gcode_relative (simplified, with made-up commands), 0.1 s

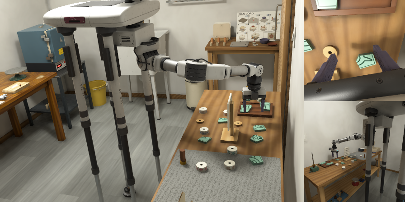R 760 149 83, -1 0 -100, 94 34 -1, 78. Base. Camera 1110 -1451 877, -47 78 -40, 87 48 -10

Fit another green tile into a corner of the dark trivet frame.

G91 G1 X11.3 Y-14.3 Z-0.4 A0.0 B0.3 C2.6 S77.9
